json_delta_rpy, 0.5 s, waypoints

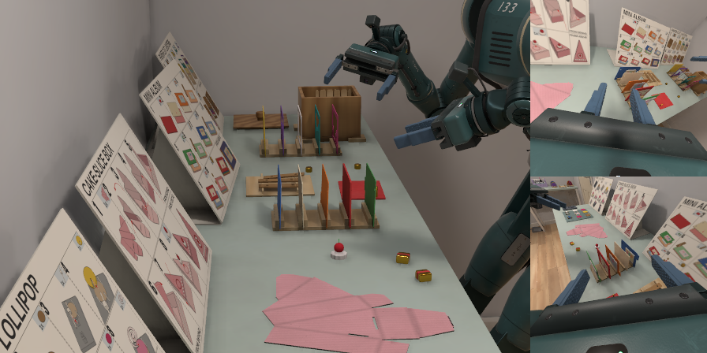R 401 -69 236, 48 80 -36, 88 -42 23, 110. L 365 352 232, 76 -53 -37, -51 -84 15, 42. Base. Camera 644 1780 597, -3 -96 -29, -100 3 -2

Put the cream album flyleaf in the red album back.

{"right": {"position": {"x": 9.4, "y": 28.2, "z": -29.9}, "rotation": {"roll": -24.6, "pitch": -13.3, "yaw": 21.1}}, "left": {"position": {"x": 86.9, "y": -60.4, "z": -41.7}, "rotation": {"roll": 12.0, "pitch": 5.9, "yaw": -29.7}, "grip": 0.23}, "base": {"forward": -0.2, "left": -0.1, "turn_left": 0.0}}
